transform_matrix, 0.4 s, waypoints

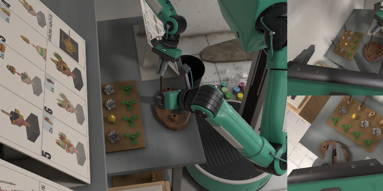R 438 20 290, 39 28 -88, 59 -81 0, 8. L 532 309 522, 48 -69 -55, -87 -25 -43, 110. Camera 728 1007 1467, -13 -60 -79, -96 27 -5
right matrix: 0.710 0.587 0.389 0.438 0.516 -0.810 0.279 0.020 0.479 0.003 -0.878 0.290; gripper: 0.008
left matrix: -0.161 -0.865 0.475 0.532 -0.682 -0.251 -0.687 0.309 0.714 -0.435 -0.550 0.522; gripper: 0.110

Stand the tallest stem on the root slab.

right matrix: 0.711 0.585 0.389 0.437 0.514 -0.811 0.279 0.019 0.479 0.002 -0.878 0.284; gripper: 0.000
left matrix: -0.162 -0.865 0.476 0.532 -0.683 -0.250 -0.687 0.309 0.713 -0.436 -0.550 0.522
